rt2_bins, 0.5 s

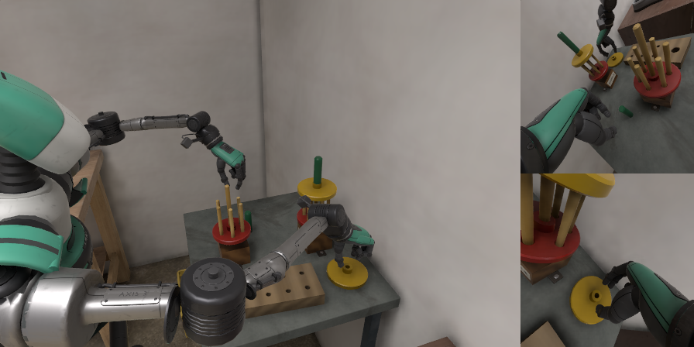R 744 -140 64, 1 0 -100, 99 17 1, 41, tips 15 19 125, 23 74 126, 6 75 125, -10 40 66, -21 39 59. L 543 203 161, 0 0 -100, -70 71 0, 10, tips 15 -29 125, 15 -64 125, 6 -44 74, -10 -41 66, -21 -39 60. Base. Camera 296 -659 687, 32 81 -48, 92 -39 -4

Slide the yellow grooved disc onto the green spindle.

0 128 131 103 130 129 128 147 128 128 128 128 128 128 128 128 128 128 128 128 128 128 128 128 128 128 128 128 128 229 128 128 128 128 128 128 128 128 128 128 128 128 128 128 128 128 128 128
